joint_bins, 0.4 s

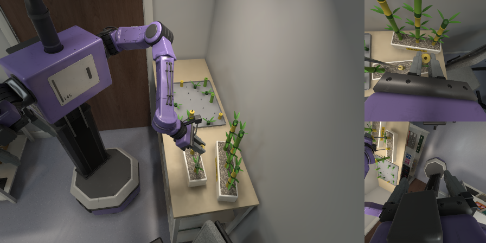R joints 154 68 67 103 -3 -132 101, 401 -292 526, 14 26 -96, -17 -94 -28, 94. L joints 118 10 48 81 55 79 83, 670 124 262, 60 36 -71, 52 -86 0, 21. Torso joints 832. Base. Camera 856 -340 1014, -33 54 -77, 81 59 6

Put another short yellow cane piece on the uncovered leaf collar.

128 128 128 128 128 128 128 255 122 128 126 128 123 124 134 41 128 128 128 128
